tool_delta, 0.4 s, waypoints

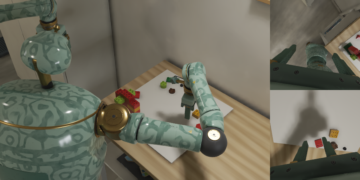R 186 964 913, -1 100 0, 43 0 90, 43. L -374 786 1132, 0 100 0, 97 0 -25, 110. Base. Camera 1822, -3 67 74, 100 4 0

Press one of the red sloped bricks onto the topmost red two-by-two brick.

R449506543499499492500 L500500500 B500500500
